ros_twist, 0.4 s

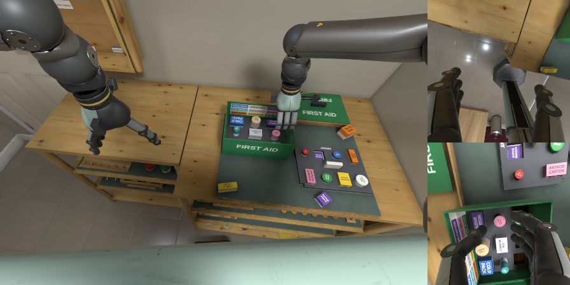R 585 -292 986, -7 -14 -99, -98 19 5, 42, tips 0 -31 145, 23 28 147, 0 29 146, -23 29 147. L 408 211 1141, 0 0 -100, 0 -100 0, 126, tips 0 76 145, 23 -74 147, 0 -74 147, -23 -74 147. Base. Camera 126 -2 1550, 55 -3 -84, -5 -100 0

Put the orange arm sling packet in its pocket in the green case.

right_twist: {linear: {x: -0.006, y: -0.221, z: 0.063}, angular: {x: 0.07, y: -0.14, z: -0.79}}
right_gripper: {position: 0.042}
right_thumb: {thumb_x: 0.000, thumb_y: 0.000, thumb_z: 0.000}
right_index: {index_x: 0.000, index_y: 0.000, index_z: 0.000}
right_middle: {middle_x: 0.000, middle_y: 0.000, middle_z: 0.000}
right_ring: {ring_x: 0.000, ring_y: 0.000, ring_z: 0.000}
left_twist: {linear: {x: 0.000, y: -0.001, z: 0.000}, angular: {x: 0.00, y: 0.00, z: 0.00}}
left_gripper: {position: 0.126}
left_thumb: {thumb_x: 0.000, thumb_y: 0.000, thumb_z: 0.000}
left_index: {index_x: 0.000, index_y: 0.000, index_z: 0.000}
left_middle: {middle_x: 0.000, middle_y: 0.000, middle_z: 0.000}
left_ring: {ring_x: 0.000, ring_y: 0.000, ring_z: 0.000}
cmd_vel: {linear: {x: 0.000, y: 0.000}, angular: {z: 0.000}}
